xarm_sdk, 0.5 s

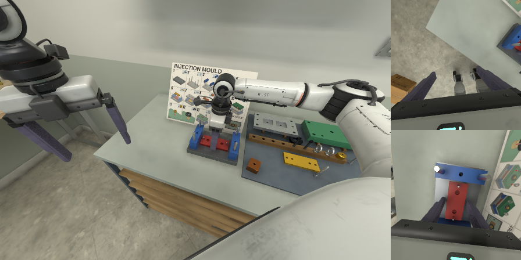R 461 -264 45, 0 0 -100, 75 -66 0, 68. L 436 115 223, 0 0 -100, 0 -100 0, 128. Base. Camera 145 -32 489, 65 -28 -70, -39 -92 0
right.set_servo_cartesian([460.7, -263.8, 44.6, -179.9, -0.3, 48.5])
right.set_gripper_position(450)
left.set_servo_cartesian([435.8, 115.0, 223.4, 180.0, 0.0, 0.1])
left.set_gripper_position(850)
base.move(0.0, 0.0, 0.0)

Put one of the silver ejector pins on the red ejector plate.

right.set_servo_cartesian([426.5, -297.2, 123.9, -180.2, 0.0, 48.5])
right.set_gripper_position(214)
left.set_servo_cartesian([435.7, 115.1, 223.5, 180.0, 0.0, 0.1])
